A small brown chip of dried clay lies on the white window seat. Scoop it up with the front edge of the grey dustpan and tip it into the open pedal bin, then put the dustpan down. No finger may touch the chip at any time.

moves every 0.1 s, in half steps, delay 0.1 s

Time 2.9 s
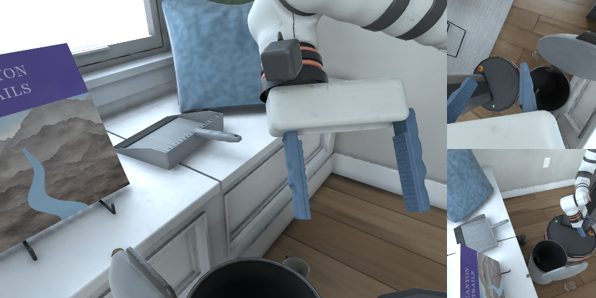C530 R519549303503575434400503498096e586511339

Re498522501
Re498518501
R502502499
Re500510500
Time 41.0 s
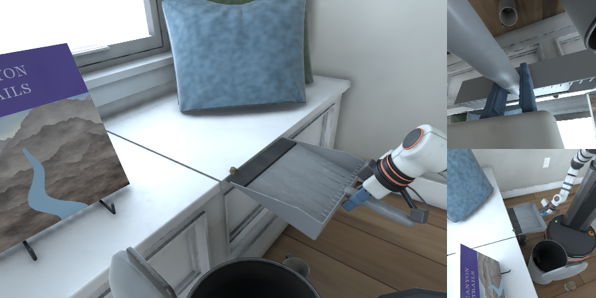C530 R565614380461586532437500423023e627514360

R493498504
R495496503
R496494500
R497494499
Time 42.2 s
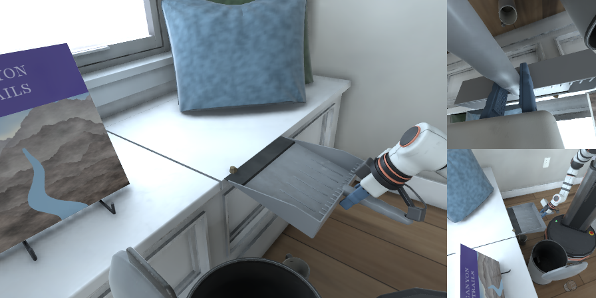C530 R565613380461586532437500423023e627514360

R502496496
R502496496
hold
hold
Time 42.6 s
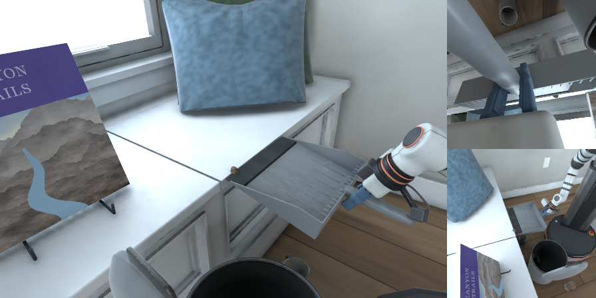C530 R565613380461586532437500423023e627514360

hold
hold
hold
R497500499
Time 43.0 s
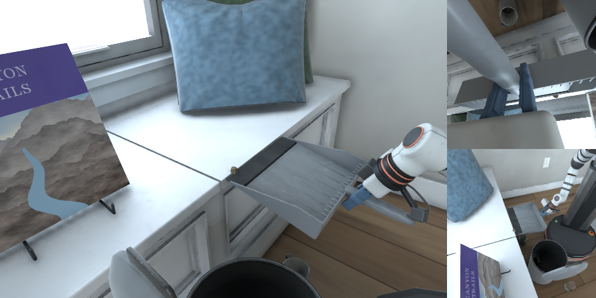C530 R566613380461586532437500423023e627514360

hold
R496500500
R494498501
R494498501
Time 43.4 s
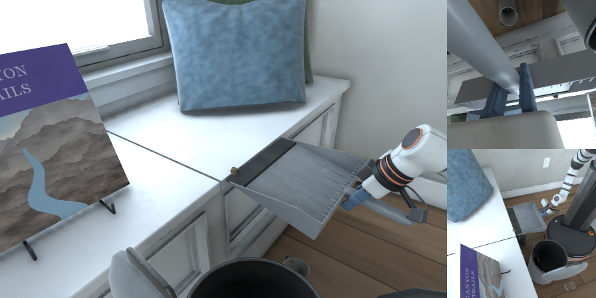C530 R565614380461586532437500423023e627514360

R494498501
hold
R497500499
R497502499
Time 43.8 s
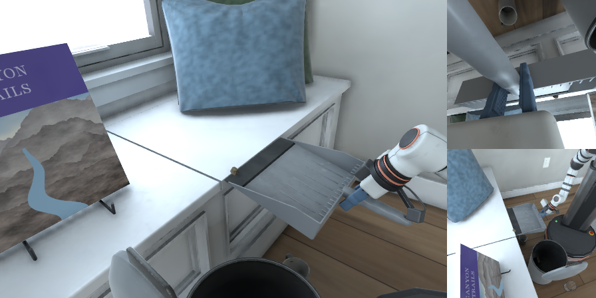C530 R564614380461586532437500423023e626515360

R497504499
hold
R500502500
R500502500
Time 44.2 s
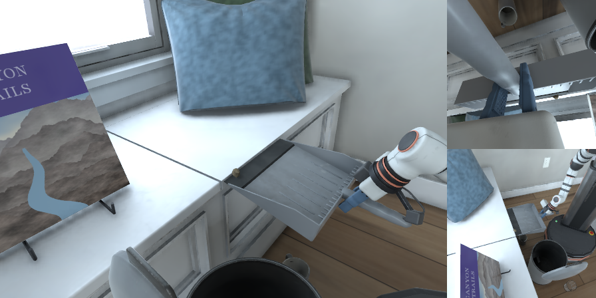C530 R564616380461586532437500423023e625515360

R499502498
hold
hold
R497496499
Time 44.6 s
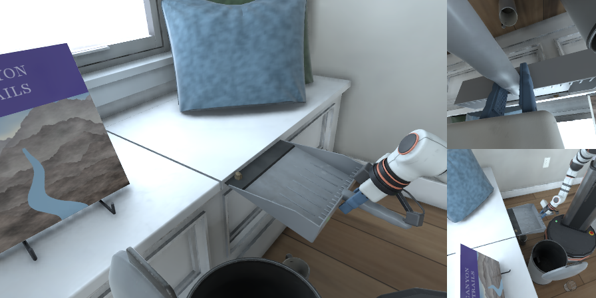C530 R565617380461586532437500423023e625516360

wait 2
R499496498
hold
R502494496
R504492495
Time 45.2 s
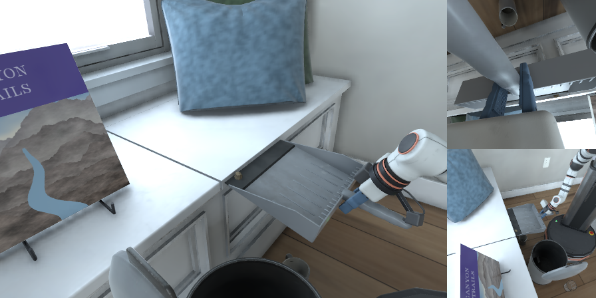C530 R565616380461586532437500423023e625516360

R506490494
R508488493
R506484494
R502480499503498501500
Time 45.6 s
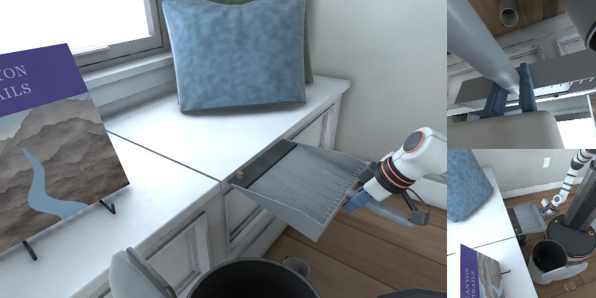C530 R566615379461586532437500423023e627514359

R496476500503494501500
R490472499501490502500
R482466497501488502500
R474462494501484502500
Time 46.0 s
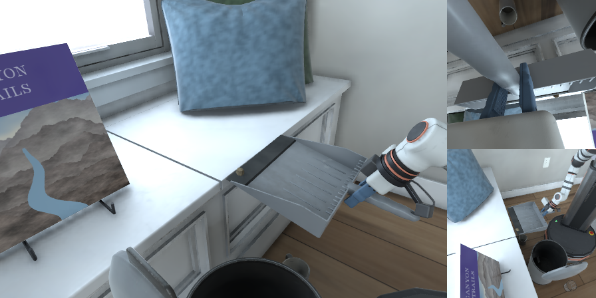C530 R566610379460586530440500420023e630511361

R469464495503482501500
R468468497503480501500
R467478498501480502500
R465486499502478503500
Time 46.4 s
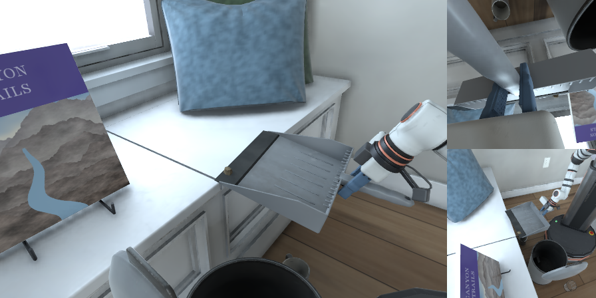C530 R560603378456587524452500412023e631509364

R468492497504478502500
R475494493503476501500
R481496490501474502500
R484496488502474503500
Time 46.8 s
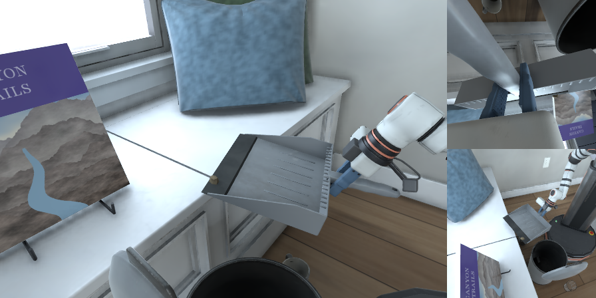C530 R554602378453587516469500405023e629509367

R488498491502474503500
R492498493501474502500
R494498497500474500500
R495498499501474502500
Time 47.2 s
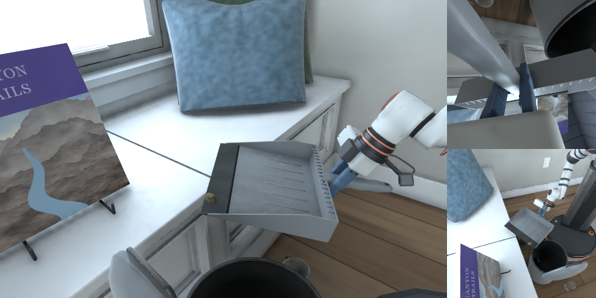C530 R552602376450586505490500400023e628508370

R495500499503474501500
R498502497503474501500
R498504497501474502500
R502504499501474502500
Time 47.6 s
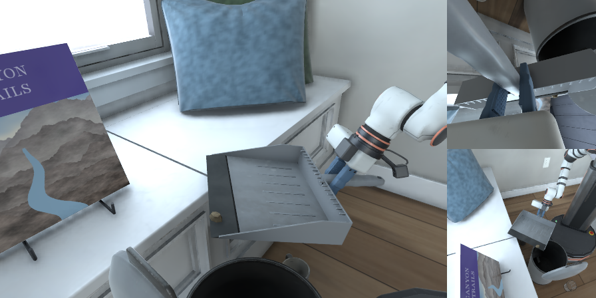C530 R552602376450587495511501401023e626507375

R501504502501474502500
R501506506501476502500
R501508509501476502500
R502510511501478502500
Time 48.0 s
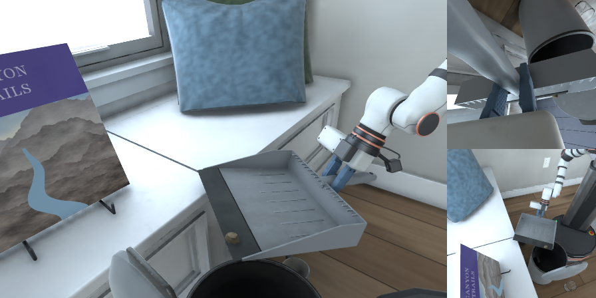C530 R552604377452586485531501405023e623505380

R500512512500478500500
R500512512500478500500
R496514509500478500500
R498514508500480500500
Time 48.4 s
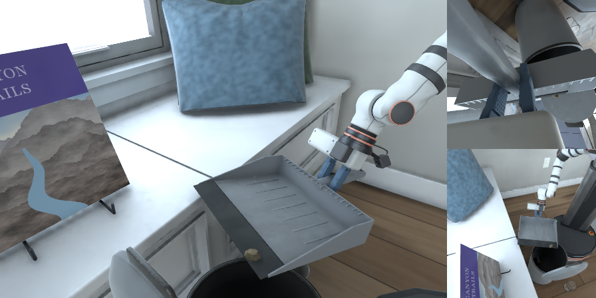C530 R552607379456587476548500412023e617504385

R497512506501482502500
R496510505501484502500
R496508505501488502500
R497506502500490500500
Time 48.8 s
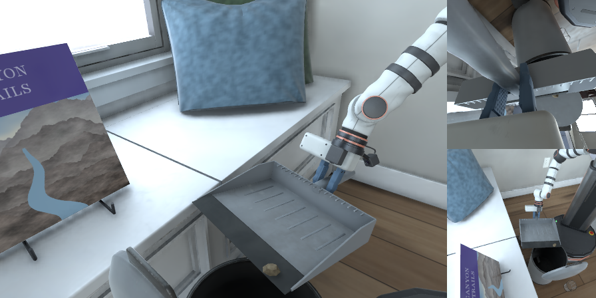C530 R552610381460587471561501421023e612506388

R497504499498492501500
R497502499
hold
hold
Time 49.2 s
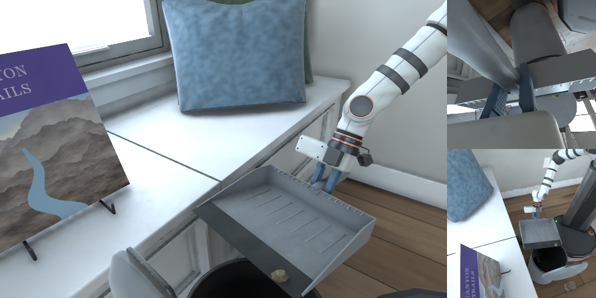C530 R551612382462587468565501424023e609507388

R500496496498498501500
hold
hold
R499498498501500497500
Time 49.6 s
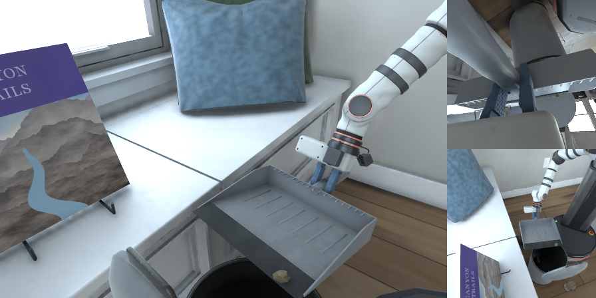C530 R551612382463587467566500425023e609507388

R501496497505500493500
R499494494512500489500
R499492491514500485500
R497484490515500482500
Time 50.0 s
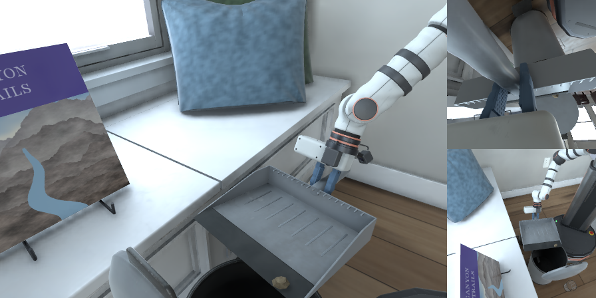C530 R552612382469591472566500425023e610508386

R494474490517500481500
R492462491517500481500
R490452490517500481500
R486448487517498481500
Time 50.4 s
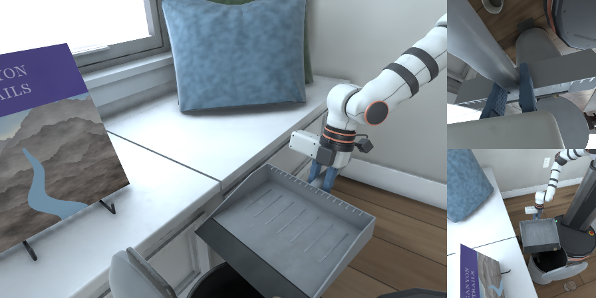C530 R551607380485598486565500424023e612509385

R485452486516498479500
R482458485515500482500
R482466485513500486500
R489478488507500492500
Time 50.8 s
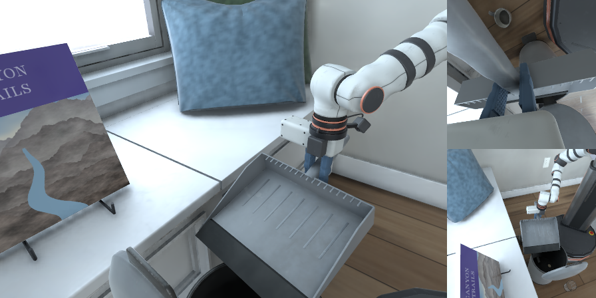C530 R548596378501600501565500424023e609512383

R494490494502500496500
hold
hold
hold
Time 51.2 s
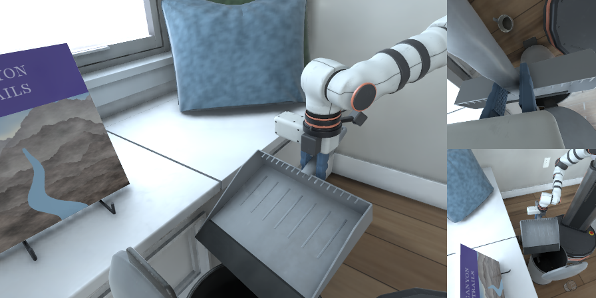C530 R546593377506600505565500424023e607515380

R504484495501496509500
R507468496503494517500
R504454500507496524500
R496450505509502525500
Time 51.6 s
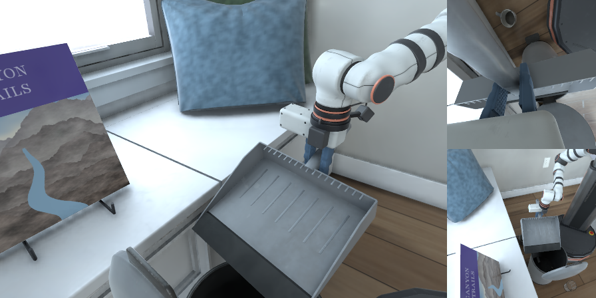C530 R547588377497600507567507426023e610511383

R482454513508510523500
R470462524509520520500
R461470532509526516500
R455476535507530512500
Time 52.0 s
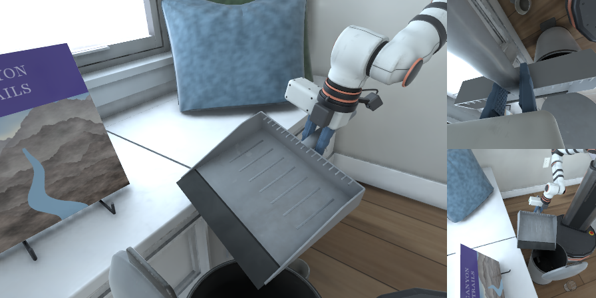C530 R543579381481597516555524420023e612499393

R452480537504532511500
R451484540503532510500
R450486541503532510500
R449486543502534508500
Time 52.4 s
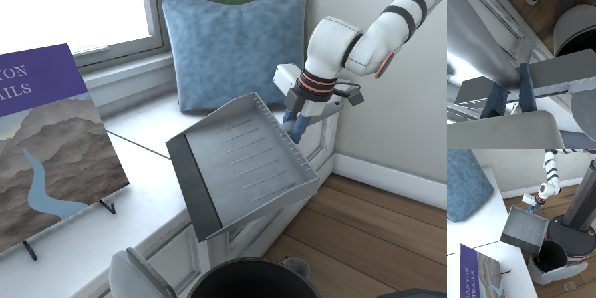C530 R532575390480595524531530410023e601494400

R448486546502534508500
R447486549501534509500
R446486550498534508500
R442484552496532509500
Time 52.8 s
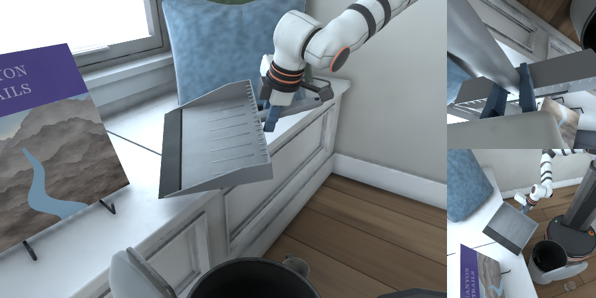C530 R521572401483594529504530405023e592495401

R439484554496532509500
R436486553494532510500
R431486549491530512500
R427484546488530516500
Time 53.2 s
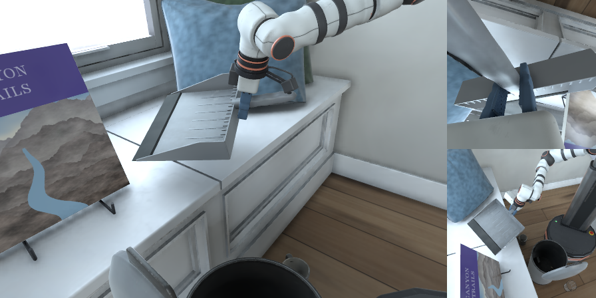C530 R507570413486595527478524405023e583502397

R423482542488528519500
R423484539486526520500
R429484534488522519500
R439484526490518515500
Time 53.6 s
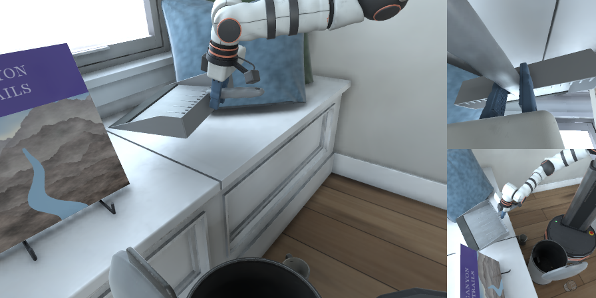C530 R491567423480596519456508410023e568506390

R454488517494512513500
R471490510497508511500
R486494504499504505500
hold
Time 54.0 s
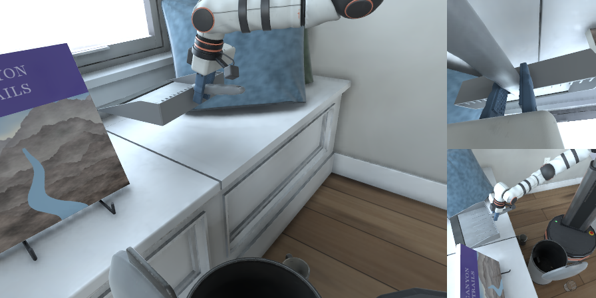C530 R482565427474595515448499415023e555504384

hold
hold
R502496499504500502500
hold
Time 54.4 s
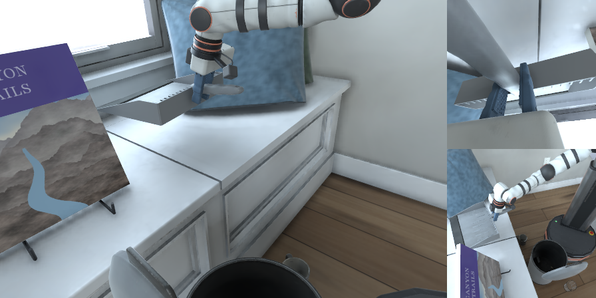C530 R481565427474595515448499415023e554504384

R502504499
R502516499e494516497
R501530497e494530497
R501542497e493536495
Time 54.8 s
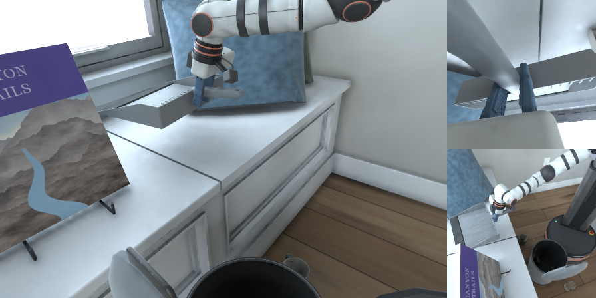C530 R482568427474595516448500415023e554506383

R500534500e494534497
R500526500e498532501
R502524499e499532503
R502526499e498532501
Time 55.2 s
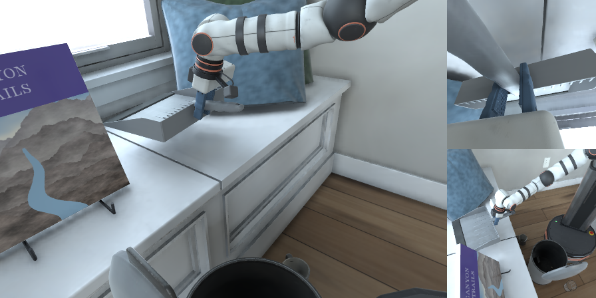C530 R481576427474595516448500415023e553513383

R502524499e499532503
R502526499e498532501
R502526499e498532501
R499526498e498532501
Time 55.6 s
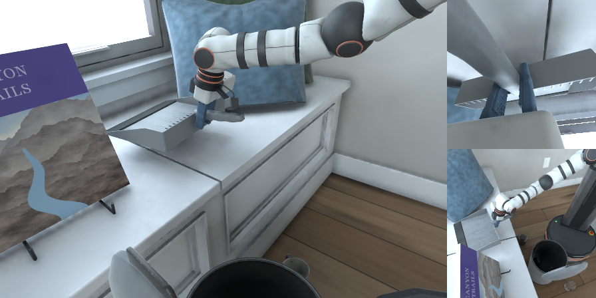C530 R482583427474595516448500415023e553520383

R502526499e498534501
R502526499e499532503
R502528499e498532501
R500526500e498532501
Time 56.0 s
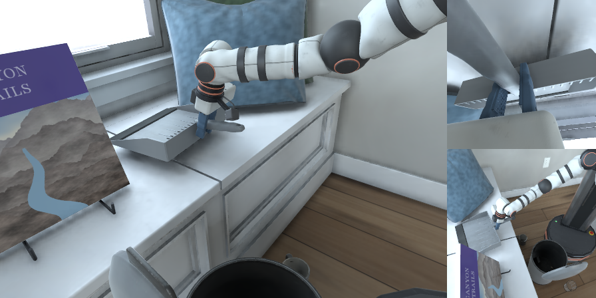C530 R481590427474595516448500415023e554527383

R500528500e498534501
R502528499e498536501
R501524497e502534503
R502512499e504530507
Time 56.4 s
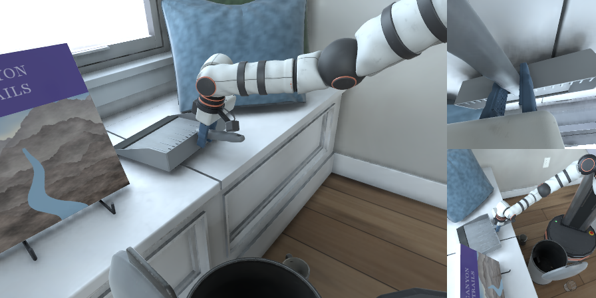C530 R481597427474595516448500415023e553534383

Re504516507
hold
hold
hold
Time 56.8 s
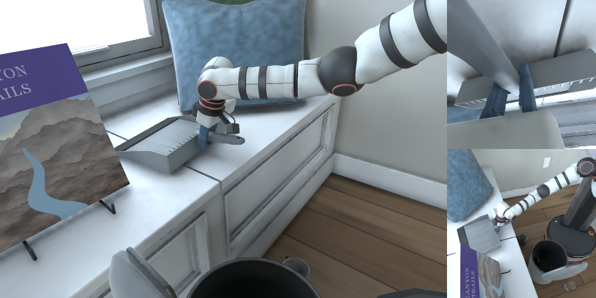C530 R482598427474595516448500415023e554537384

hold
R500502496
R500504493502498503500
R501506495
R499504498
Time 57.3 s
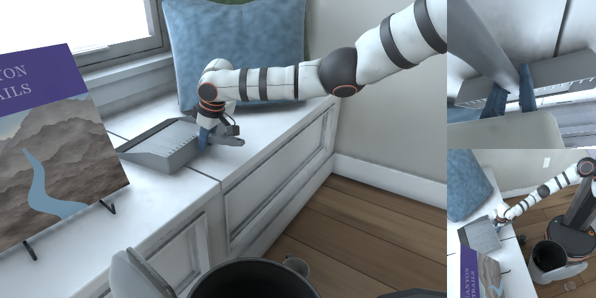C530 R482599426474595516448500414023e555538383

R500502500
R502502499
R502502499
hold
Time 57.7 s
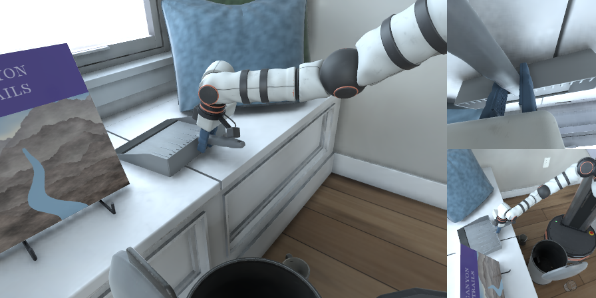C530 R481600426473595516449500414023e555538383

hold
R502498499501500502500
hold
hold
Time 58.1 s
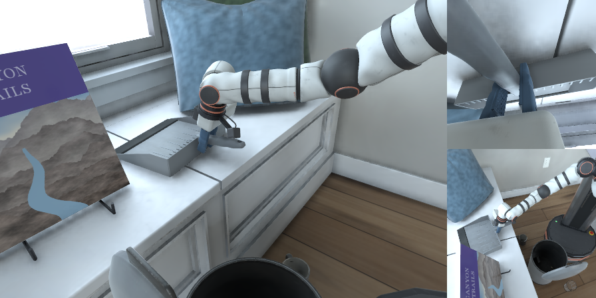C530 R481600426473595516449500414023e555538383

hold
R499500498500500500536
hold
hold
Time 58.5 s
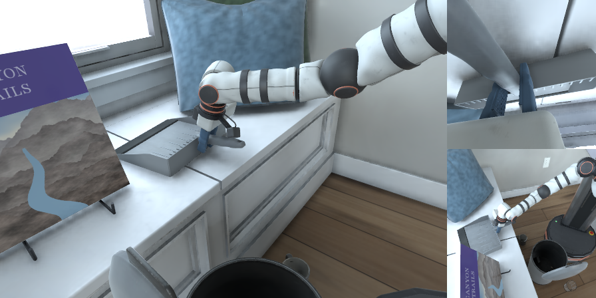C530 R481600426473595516449500414023e555538383

R502500499
R502498499
hold
hold
hold
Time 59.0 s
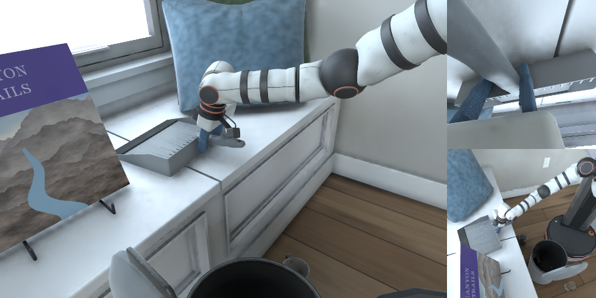C530 R481600426473595516449500414060e555538383

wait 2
R501496497
R503488494
R506476490499500498500
R509462488
R510450485
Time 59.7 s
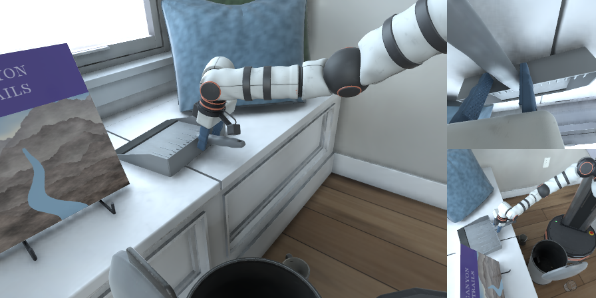C530 R482596425473595516449500414060e557538385

R513440486
R514434488
R515430489
R513436490
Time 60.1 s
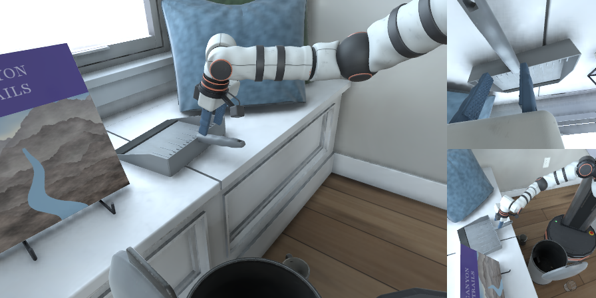C530 R484583422473595516448500414060e564534393

R509452492
R504470495
R503486498
R502496499
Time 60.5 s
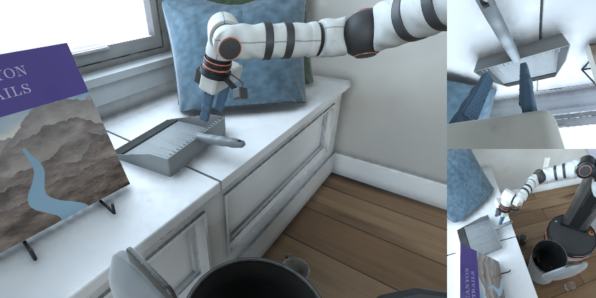C530 R486574421473595516449500414060e568524400

hold
hold
hold
hold
R504498500
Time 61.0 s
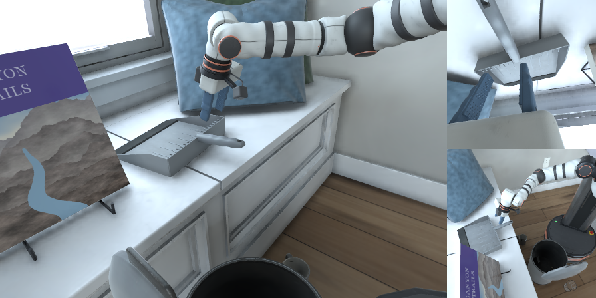C530 R486574421474595516449500414060e568524400

hold
hold
hold
hold
